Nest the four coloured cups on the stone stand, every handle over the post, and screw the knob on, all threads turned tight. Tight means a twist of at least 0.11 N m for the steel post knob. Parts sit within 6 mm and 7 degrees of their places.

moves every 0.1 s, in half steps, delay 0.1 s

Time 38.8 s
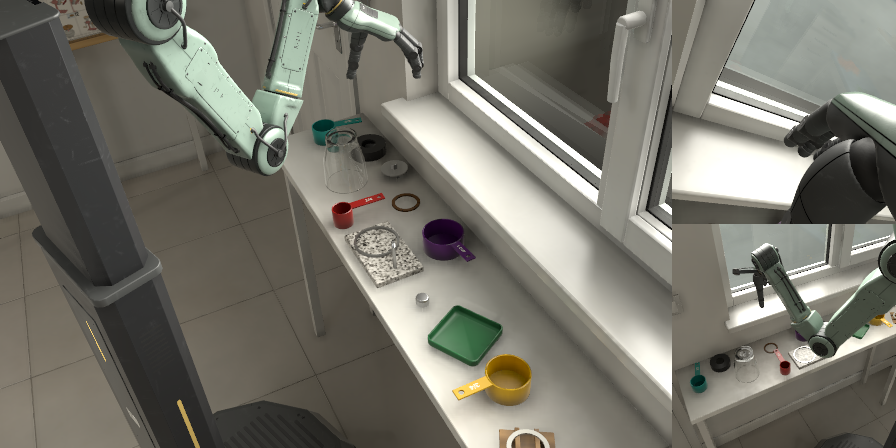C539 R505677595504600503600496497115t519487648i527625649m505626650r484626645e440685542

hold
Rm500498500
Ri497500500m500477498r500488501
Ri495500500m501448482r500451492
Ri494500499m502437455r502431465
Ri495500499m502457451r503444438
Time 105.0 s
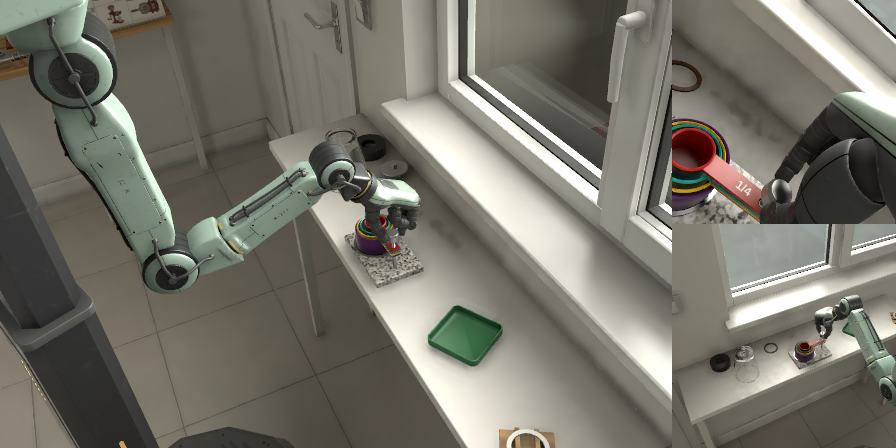C539 R503737530500600500589500545011t520534649i521576650m508554576r487551567e401707488

R500504500
R500506500
R500506500t502512497i502488497
R500506500t502513497
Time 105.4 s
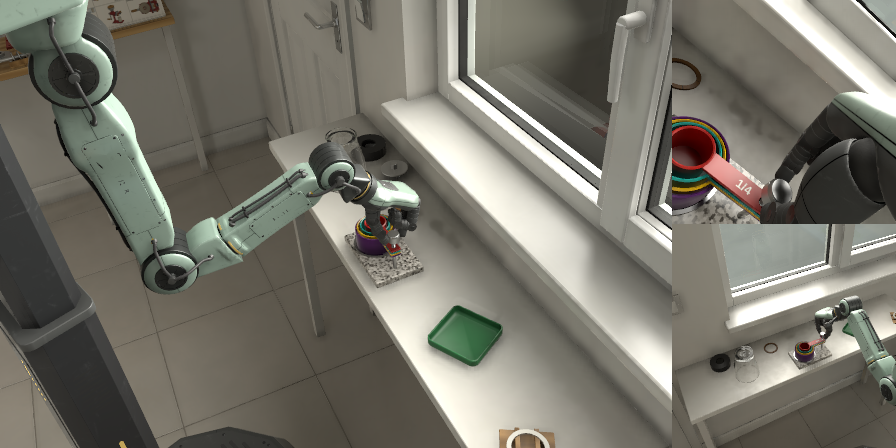C539 R503738530500600500589500545011t520535648i521576650m508554576r487551567e400707488

R500508500
R500508500
R500508500
R500506500t502512497
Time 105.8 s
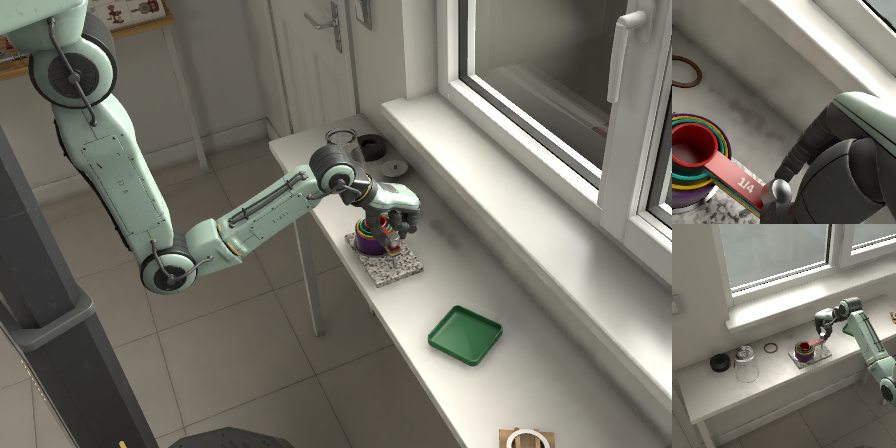C539 R503740530500600500589500545011t520535649i521575650m508554576r487551567e399707488

R500504500
Rt502511497i501491497
hold
hold
R498502501t502515497i502488497
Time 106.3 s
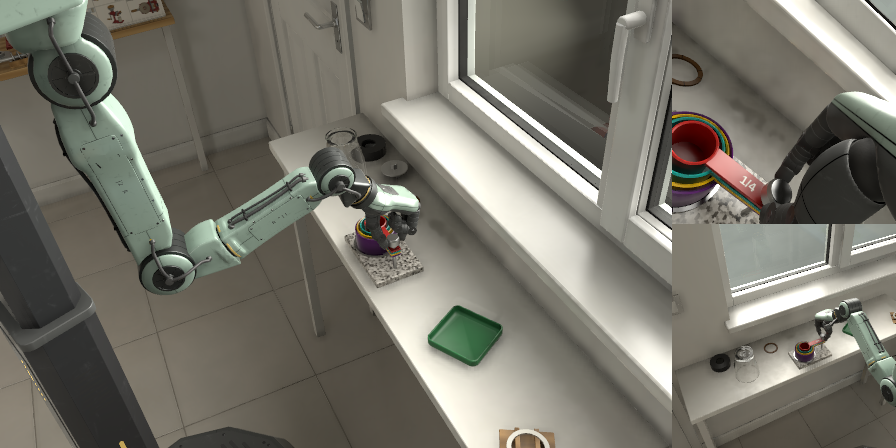C539 R503740530500600500589500545011t520534649i521575650m509554576r487551567e399707487

R497502502501500502500t502517496i502486496
hold
R498502501t502515496
Rt503514496i502487496
Rt503513497
Rt503512497i502488497
hold
Rt501507498i501493498m500500501r500500501
Rt500499500i500501500m500500502r500499502
Rt500495500i501504500m500500503r500499503
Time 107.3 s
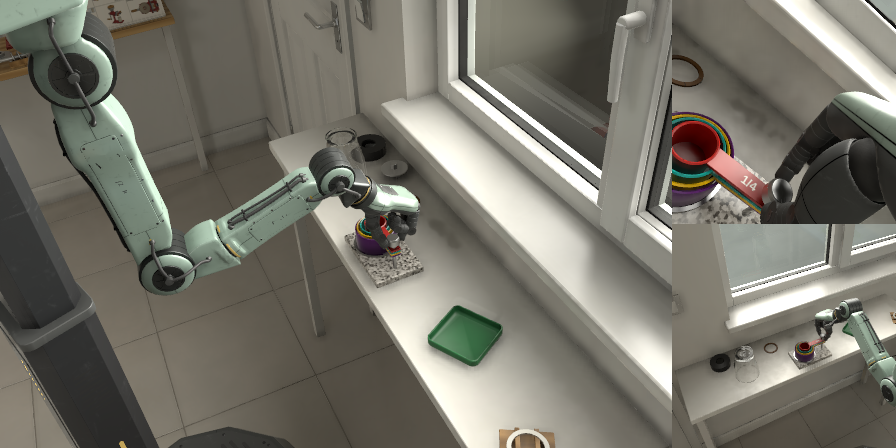C539 R503740530500600500590500545011t519534649i521576650m509554577r487551568e399707487

Rt496497500i505503500m500500503
R500500500t489500500i511499500m500500503r500500502
Rt484506500i514495500r500500502
Rt486509500i513492500m500500502
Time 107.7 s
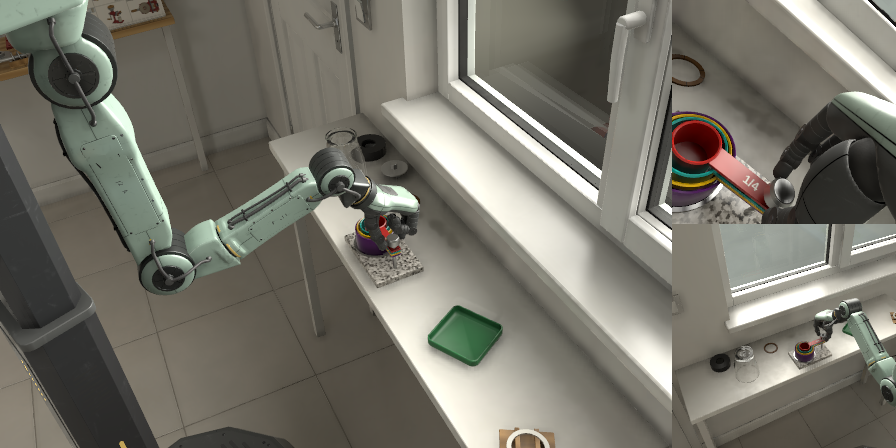C539 R503740530500600500589500545015t511532649i530578650m509553580r487551571e399707487

Rt494509500i506492499r500500502
Rt502509500i499492499m500500502
Rt507509499i495491498
Rt508506500i495494499
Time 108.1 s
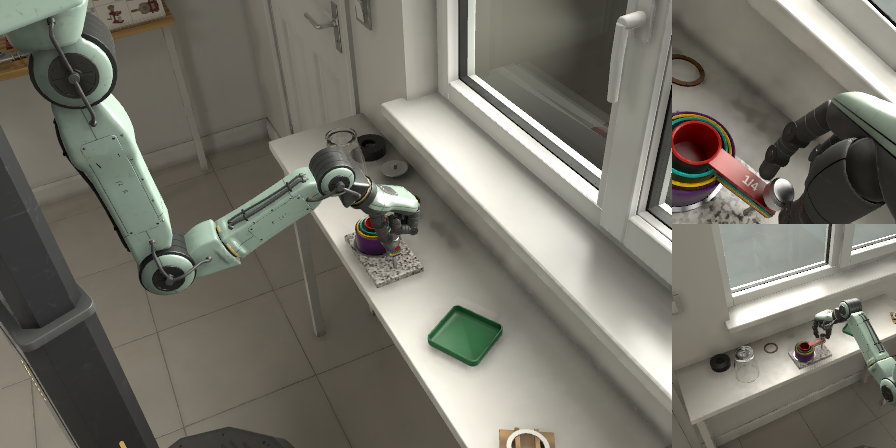C539 R503740530500600500589500545000t503541649i537568650m508553583r487551573e399707487

Rt508505500r500499501
Ri495496498m500500501
Rt509504499i494496498
Rt510504498i493496497
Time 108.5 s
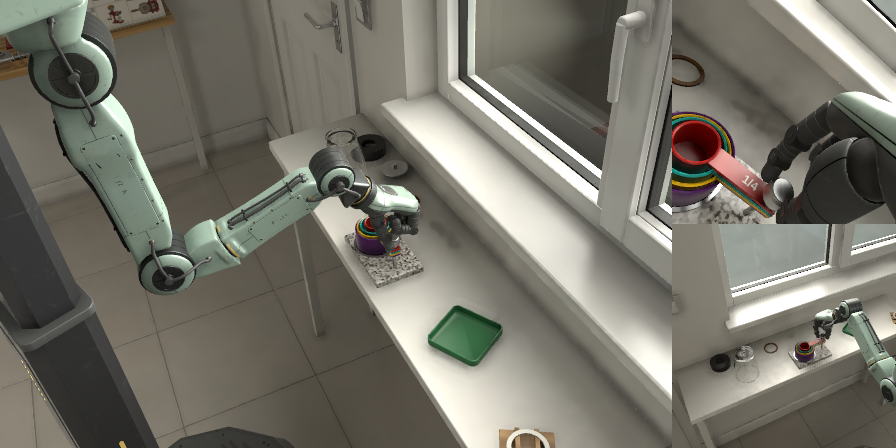C539 R503740530500600500589500545003t505540649i534570650m508553584r487550574e399707487

Rt511505498i493496497
Rt511506498i493495498
Rt511507498i494494498
Rt509508498i495493498
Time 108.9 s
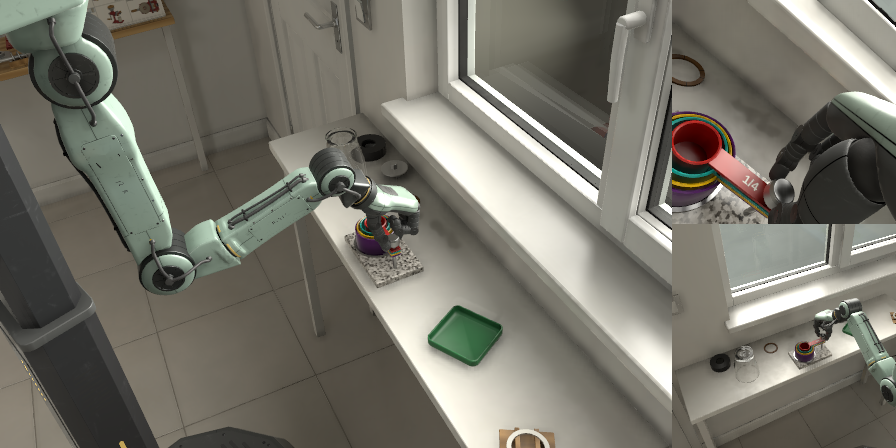C539 R503741530500600500589500545010t514535649i525575650m508553584r487550574e399707487

Rt504500500i497500500
Rt502498500i499502500
Rt500496500i500504500
Rt498497499i502503499
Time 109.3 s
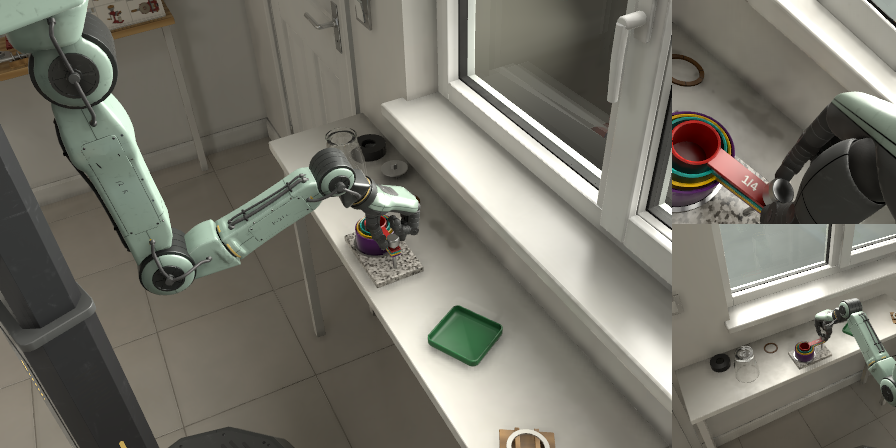C539 R503740530500600500589500545013t519533649i521577650m509553584r487550574e399707487

Rt492500500i508501500
Rt486504500i514496500r500500501
Rt485508500i515492500
Rt491509499i509492499
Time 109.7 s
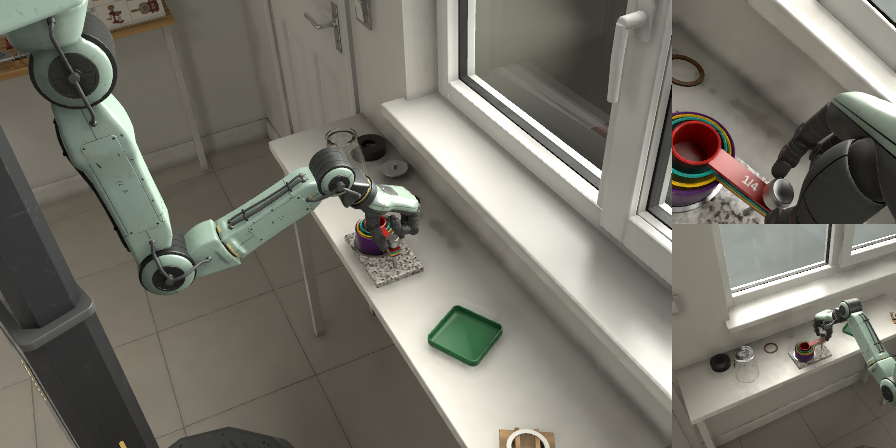C539 R503740530500600500589500545013t508533649i533577650m508553584r487550575e399707487

Rt498509499i501492499
Rt505509500i496492499
Rt507509500i494491499
Rt508505500i496495499
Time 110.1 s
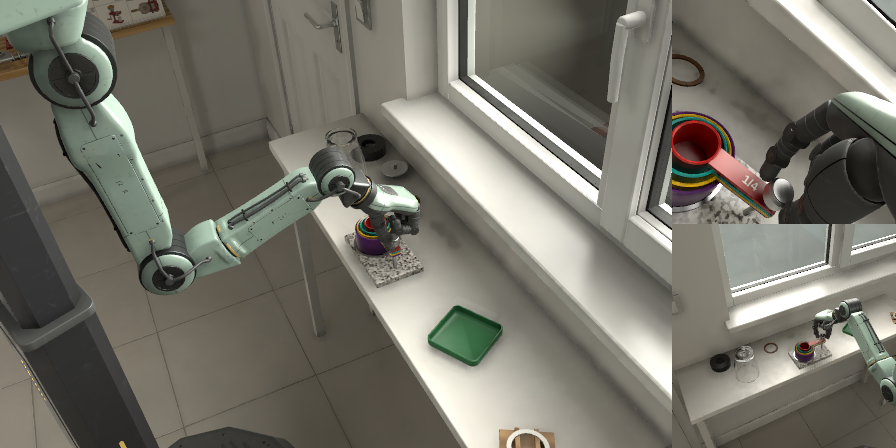C539 R503740530500600500589500545000t503542649i536567650m508553584r487550575e399707487

Ri496496498
Rt509504499i496497498
Rt510504499i495497498
Rt511504499i494497498
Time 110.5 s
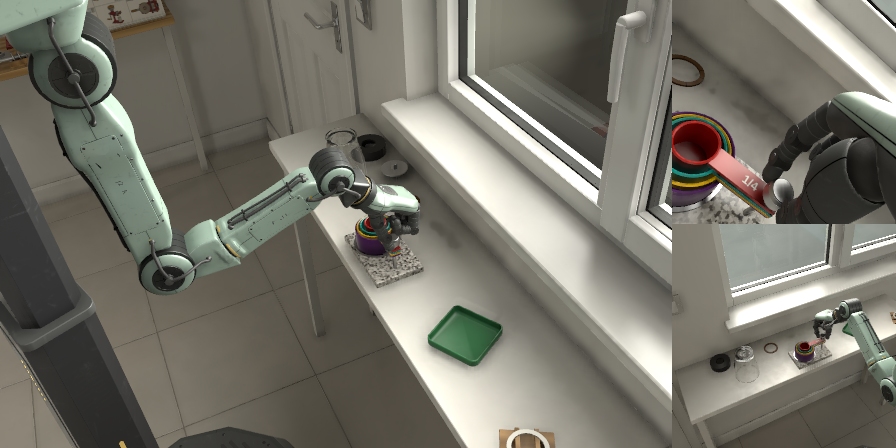C539 R503740530500600500589500545003t506540649i533570650m508553584r487550575e399707487

Rt511505499i493496498
Rt511506498i493495498
Rt510507498i494494498
Rt508508498
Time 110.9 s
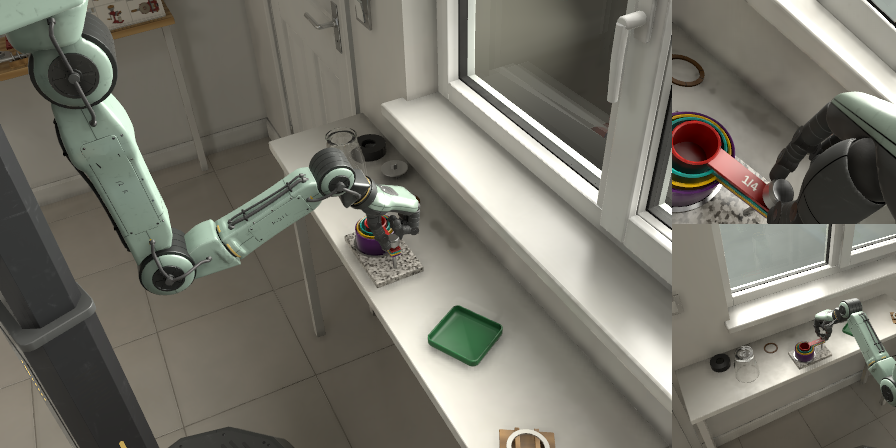C539 R503740530500600500589500545009t515536649i524575650m508553584r487550575e399707487

Rt504499500i498502500
Rt502496499i499505499
Rt500496499i500504499
Rt494498500i505502500
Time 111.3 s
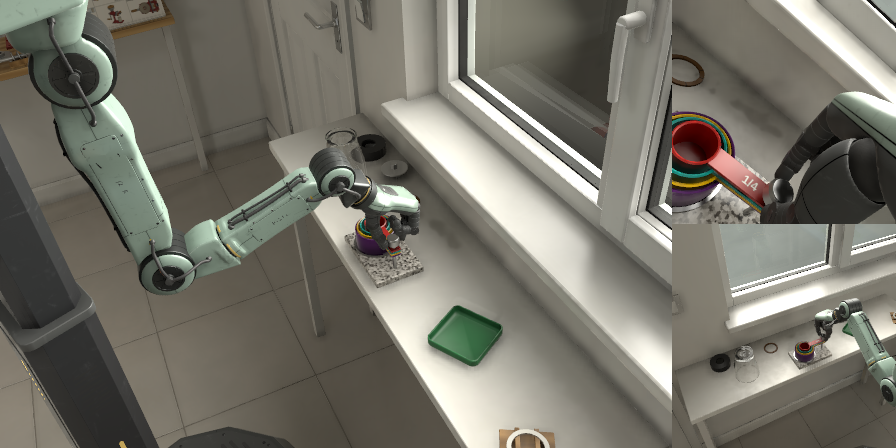C539 R503740530500600500589500545014t520533649i521578650m509553584r487550575e399707487

Rt488502500i512498500
Rt484507500i515493500
Rt487508500i512492500
Rt495508500i504492500
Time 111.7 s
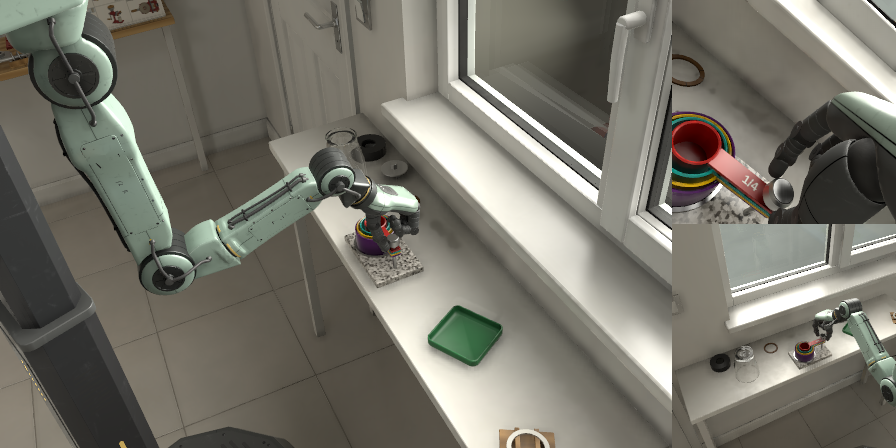C539 R503740530500600500589500545010t504535649i536575650m508553584r487550575e399707487

Rt503509500i497492499
Rt507509499i494491498
Rt508506500
Rt508505500i496495499
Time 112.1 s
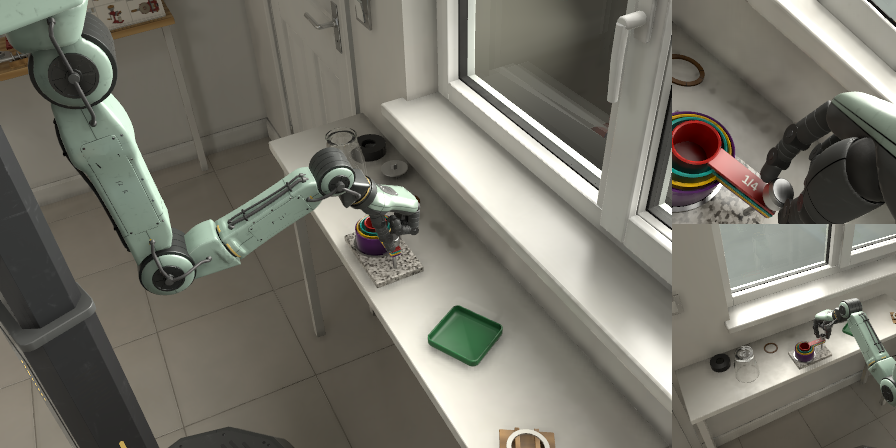C539 R503740530500600500589500545000t503542649i535568650m508553584r487550575e399707487

Rt509504499i496496498
Rt510504499i495496498
Rt511504499i494496498
Rt511505499i493496498
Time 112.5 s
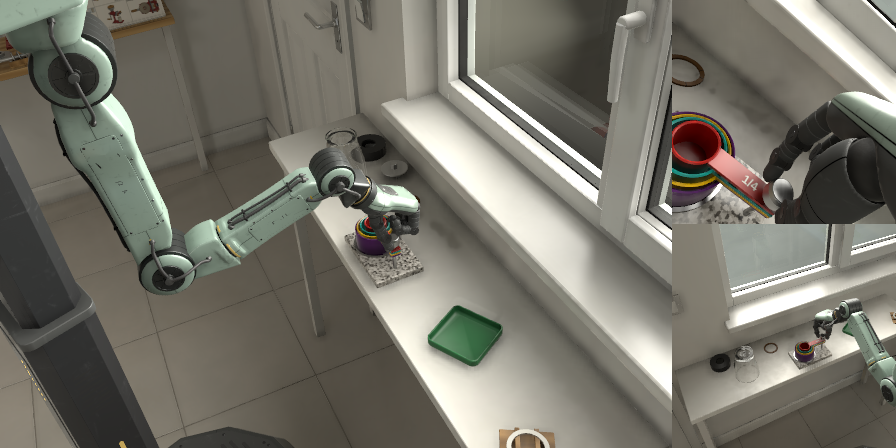C539 R503740530500600500589500545004t507539649i532571650m508553584r487550575e399707487

Rt511506498i493495497
Rt511507498i494494498
Rt510508498i496493498
Rt505500500i497500500
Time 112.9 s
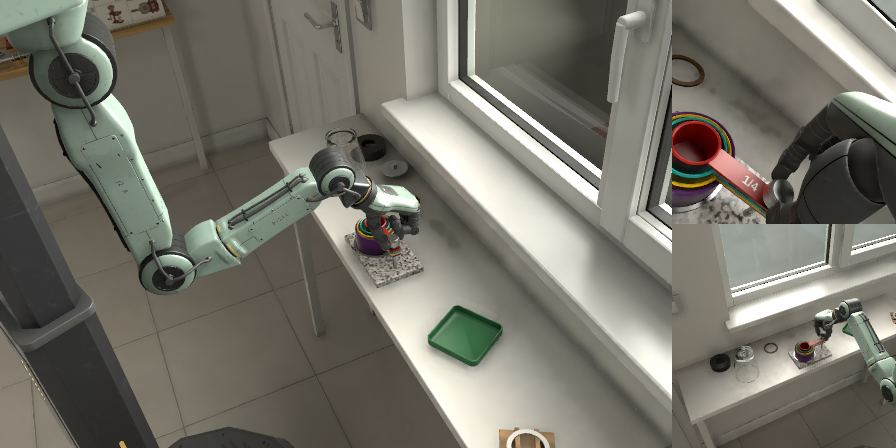C539 R503740530500600500589500545010t516535649i523575650m508553584r487550575e399707487

Rt502497499i499503499
Rt501496499i500504499
Rt497497500i503503500
R500500500t490500500i509500500
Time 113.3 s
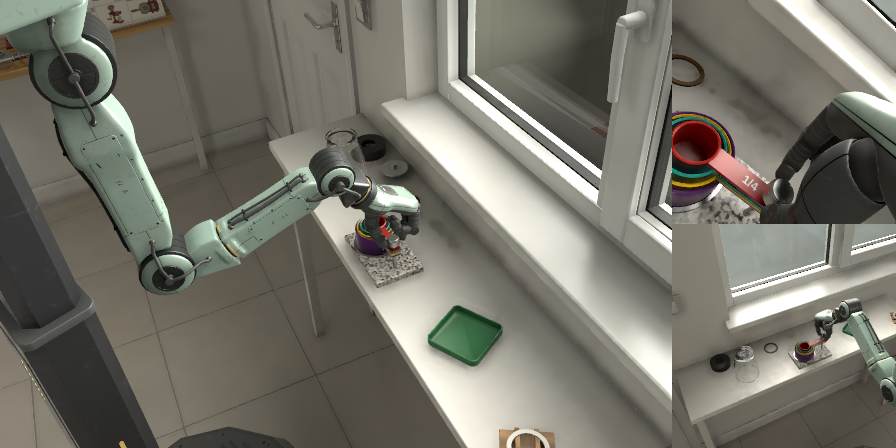C539 R503740530500600500589500545015t520532648i521579650m509553584r487550575e399707487

Rt485505500i514495500
Rt485509500i514492500
Rt492509500i507492500
Rt500509500i500492499
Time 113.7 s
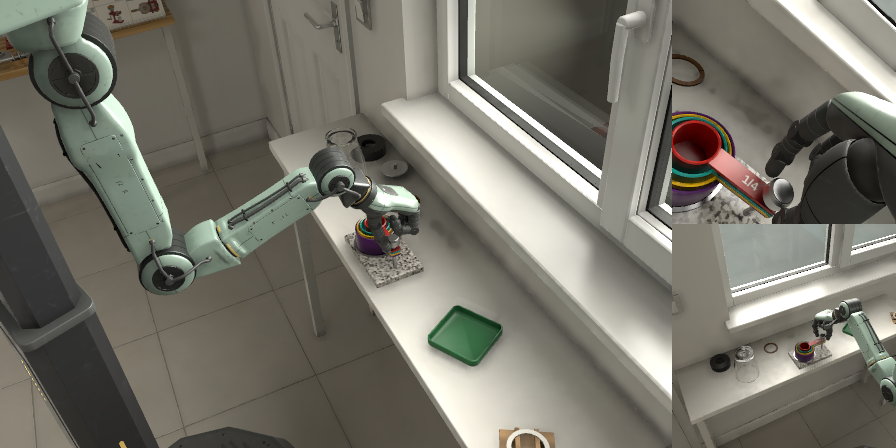C539 R503740530500600500589500545007t502537649i538574650m508553584r487550575e399707487

Rt506509499i495491498
Rt508508499i495492498
Rt508505500i496495499
Rt508504500i496495499
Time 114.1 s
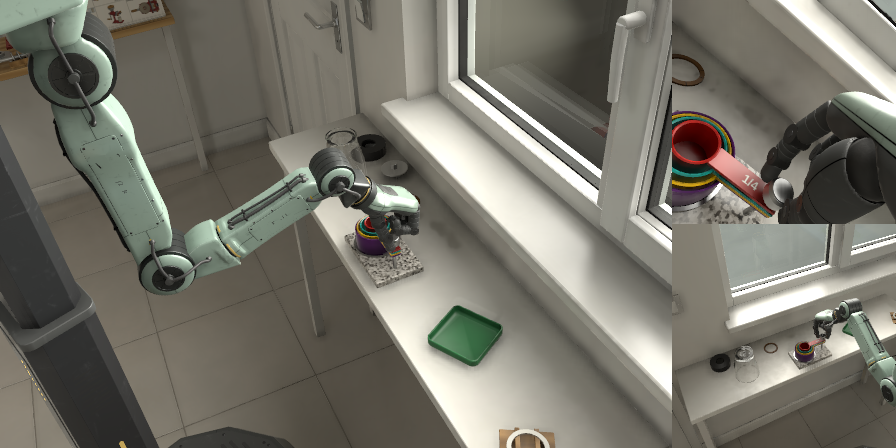C539 R503740530500600500589500545000t504542649i536568650m508553584r487550575e399707487

Rt509504499i495496498
Rt510504499i494496498
Rt511504498i493496497
Rt512505498i493495497
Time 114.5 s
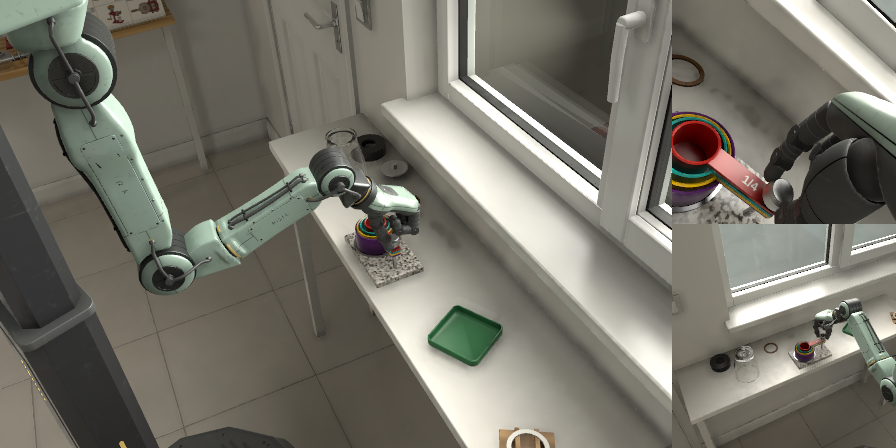C539 R503740530500600500589500545006t508538649i531572650m508553584r487550575e399707487

Rt512506498i494494497
Rt511508498i495493498
hold
Rt503498500i498502500
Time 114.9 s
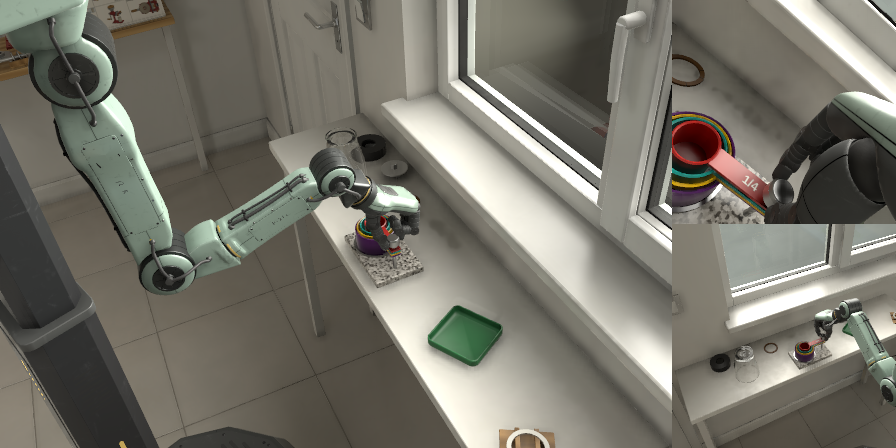C539 R503741530500600500589500545011t518535649i522576650m509553584r487550575e399707487

Rt501496500i499504500
Rt499496500i501504500
Rt493499500i507501500
Rt487503500i513497500
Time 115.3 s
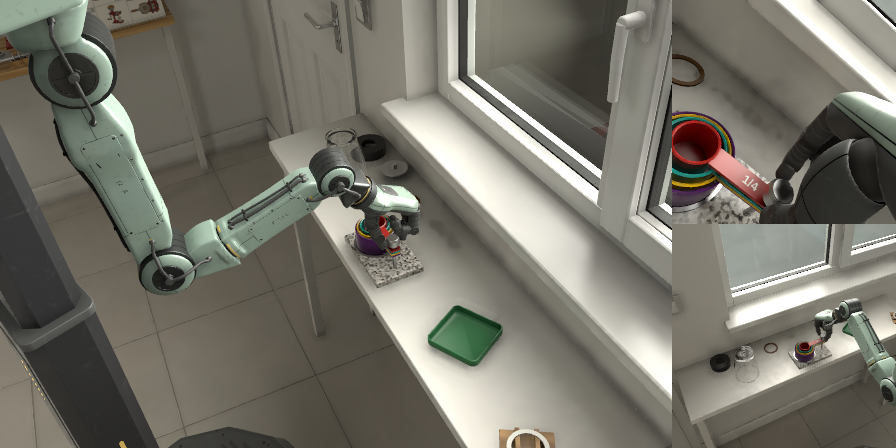C539 R503740530500600500589500545016t519531649i522580650m509553584r487550575e399707487

Rt484508500i514493500
Rt489509500i510492500
Rt497509499i503492499
Rt504509499i497491498
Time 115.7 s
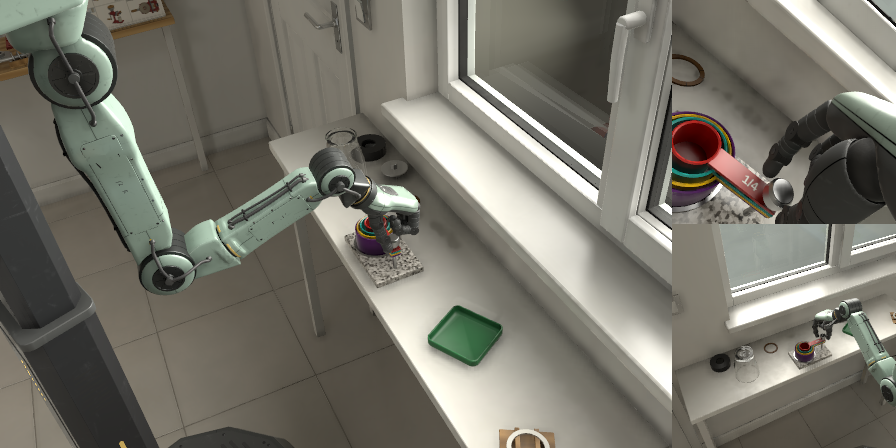C539 R503740530500600500589500545005t501539649i538572650m508553584r487550575e399707487

Rt507508499i494491498
Rt508505500i495494499
Rt508504500i496495498
Rt509504500i496496498
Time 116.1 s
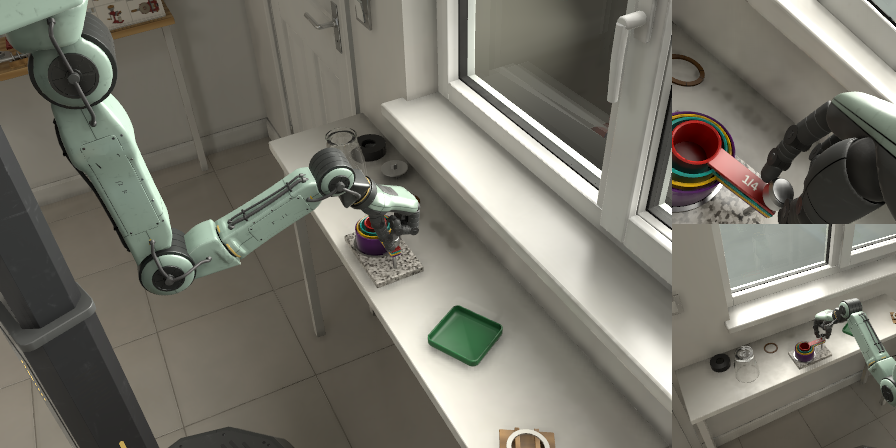C539 R503740530500600500589500545001t504541649i535569650m508553584r487550575e399707487

Rt510504499i495496497
Rt511504499i494496498
Rt512505498i493496497
R500500500t512506498i493495498
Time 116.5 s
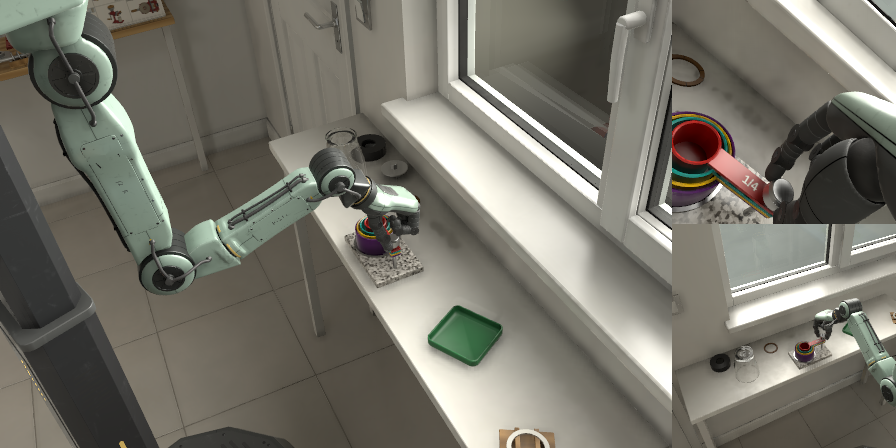C539 R503740530500600500589500545007t509537649i530573650m508553584r487550575e399707487

Rt511507498i494493498
Ri496492498
Rt503500500i497500500
Rt501497500i499503500
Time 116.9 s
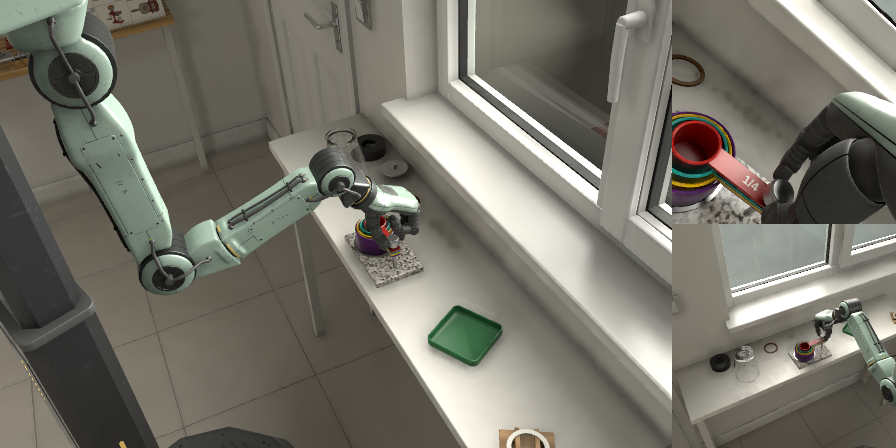C539 R503741530500600500589500545011t520534649i522576650m509553584r487550575e399707487

Rt499496499i500504499
Rt495498499i504502499
Rt489502500i511499500
Rt485506500i515494500
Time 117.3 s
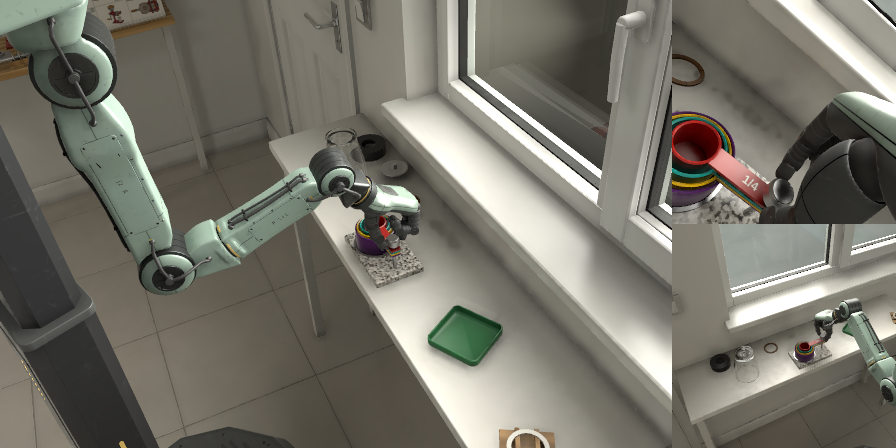C539 R503741530500600500589500545016t516531648i524579650m508553584r487550575e399707487

Rt486509500i513492500
Rt493509500i505492500
Rt501509500i498492499
Rt507509499i495491498
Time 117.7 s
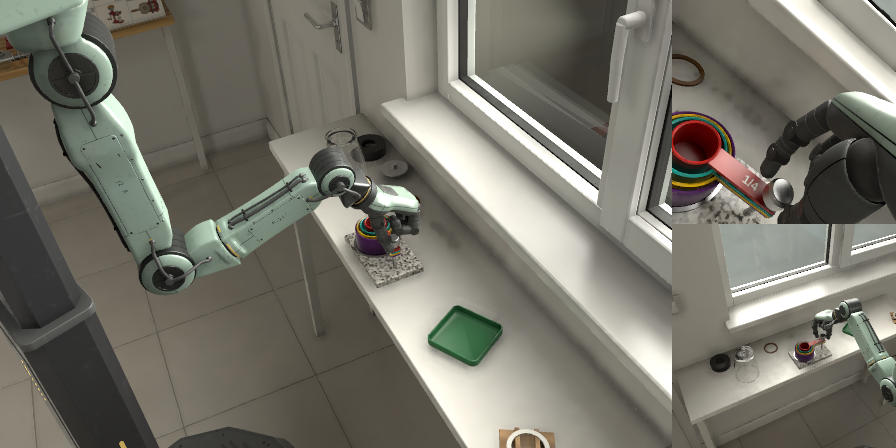C539 R503741530500600500589500545003t501540649i538570650m508553584r487550575e399707487

Rt509506500i496494499
Ri496495499
Rt509504499i496496498
Rt509504499i495496498
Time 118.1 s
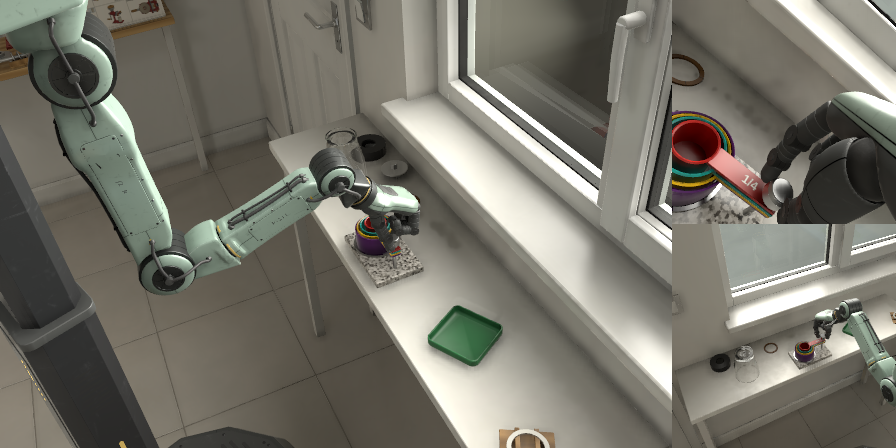C539 R503740530500600500589500545001t504541649i535569650m508553584r487550575e399707487

Rt510504499i494497498
Rt511505499i493496498
Rt511506498i493496497
Rt511507498i494495498
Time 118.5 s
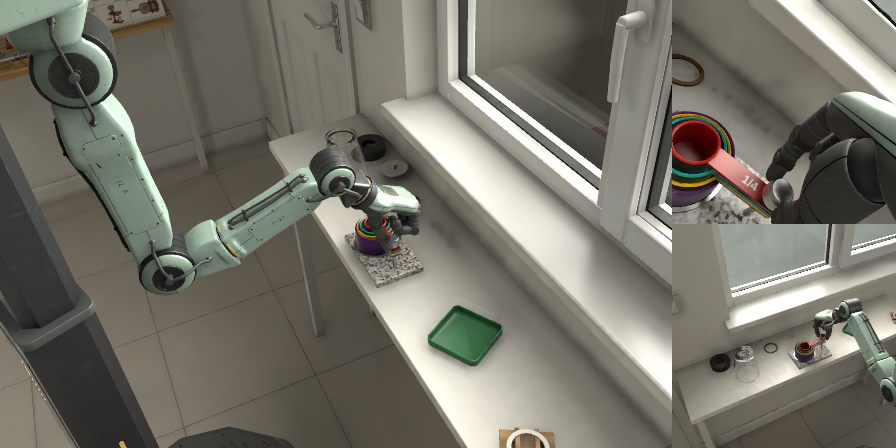C539 R503741530500600500589500545008t511537649i528573650m508553584r487550575e399707487

Rt510507498i495493498
Rt505499500i496501500
Rt503497500i499503500
Rt501496500i500505500
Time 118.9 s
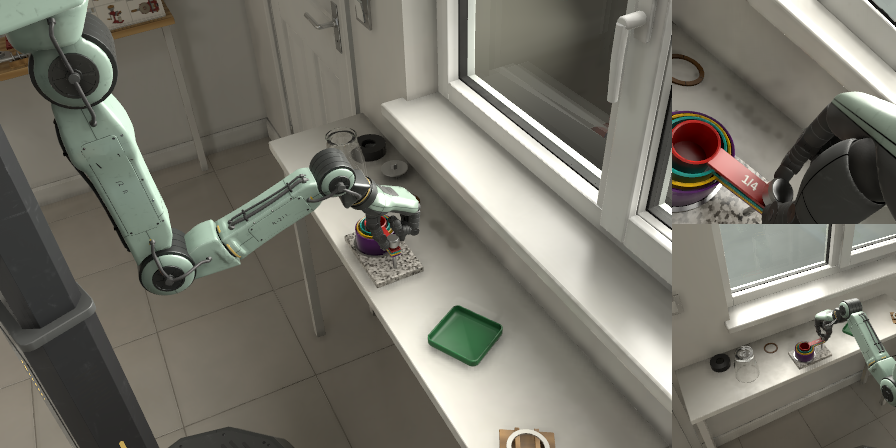C539 R503741530500600500589500545012t519534649i521576650m509553584r487550575e399707487

Rt498497500i502503500
Rt492500500i508500500
Rt486504500i514496500
Rt485508499i515492499
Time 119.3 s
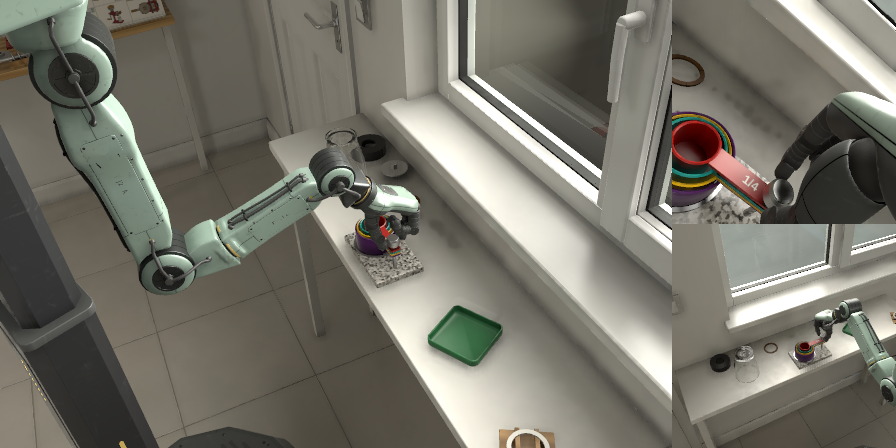C539 R503740530500600500589500545016t514531649i527579650m508553584r487550575e399707487

Rt490509499i508492499
Rt499509499i501492499
Rt505509500i496492499
Rt507508500i494491499
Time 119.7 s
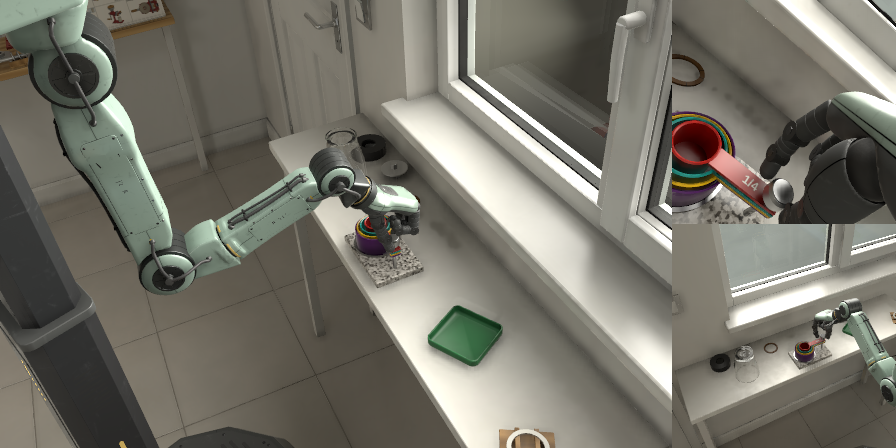C539 R503741530500600500589500545001t502541648i537569649m509553584r487550575e399707487

Rt508505500i496495499
Ri496496498
R500502500t509504500i496497498
Rt510504499i495497498
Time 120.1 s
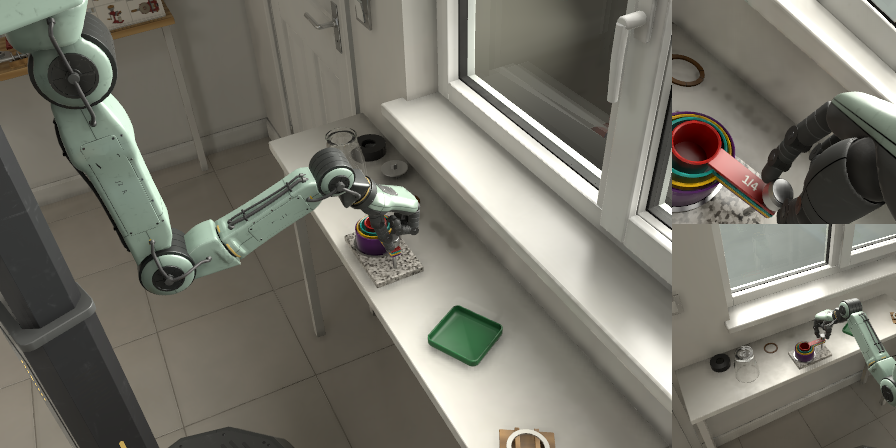C539 R503740530500600500589500545002t505540649i534569650m508553584r487550575e399707487

Rt511504499i494497498
Rt512505498i493496498
Rt511506498i493495498
Rt510507498i494494498
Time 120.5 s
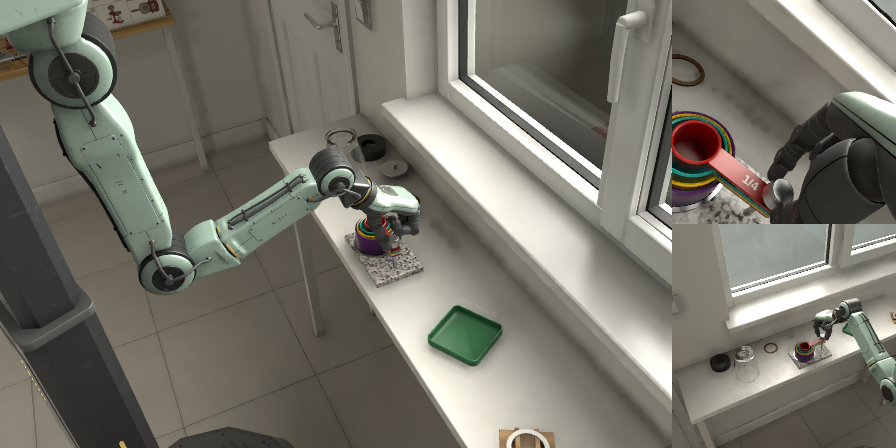C539 R503741530500600500589500545008t513536649i527574650m508553584r487550575e399707487

Rt508508498
Rt504499500i498501500
Rt502496500i499504500
Rt500496500i500504500
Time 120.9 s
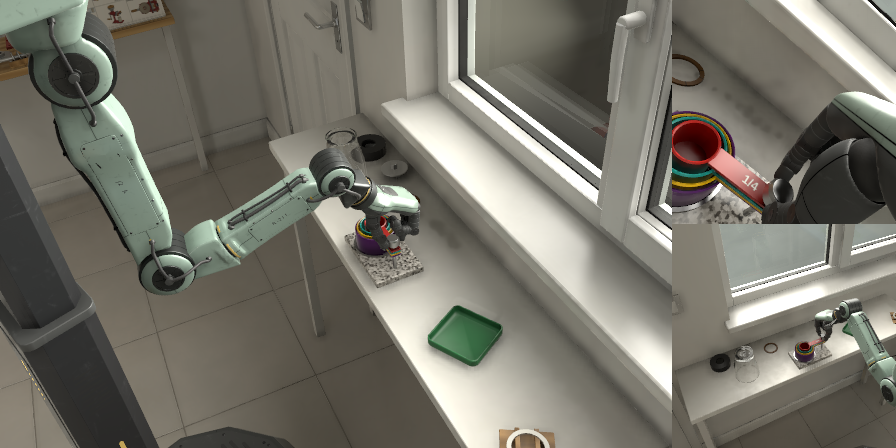C539 R503741530500600500589500545012t519534649i521577650m509553584r487550575e399707487

Rt494498499i505502499
Rt488502500i512498500
Rt485507500i515494500
Rt487508500i512492500
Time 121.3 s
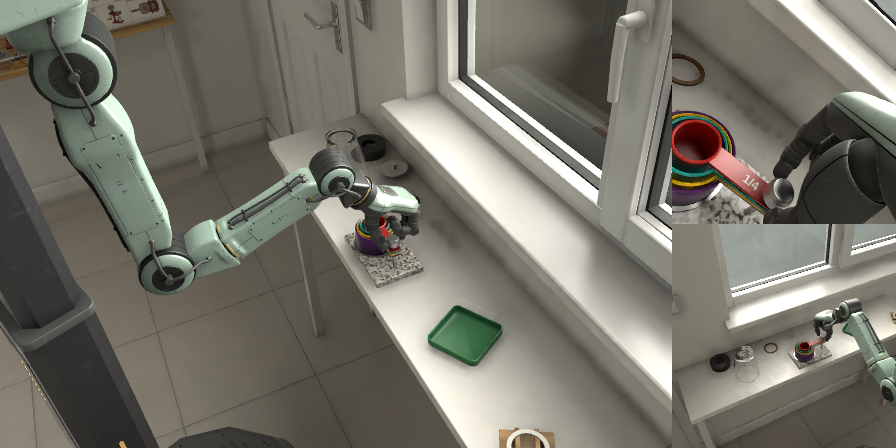C539 R503741530500600500589500545014t510532649i530578650m509553584r487550575e399707487

Rt495509499i504492499
Rt503509499i498491498
Rt508509499i495491498
Rt508505500i495494499
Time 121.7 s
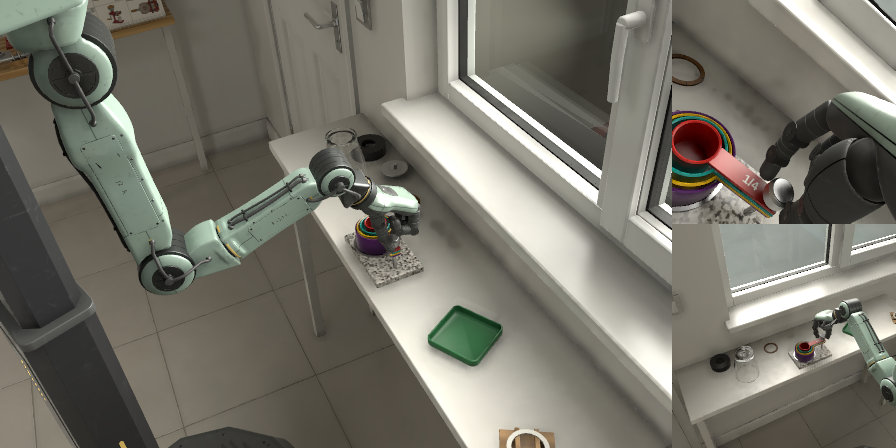C539 R503741530500600500589500545000t503542648i537568649m508553584r487550575e399707487

Rt508504500
Rt508504500i495496498
Rt509504500i494496498
Rt511504499i494496498
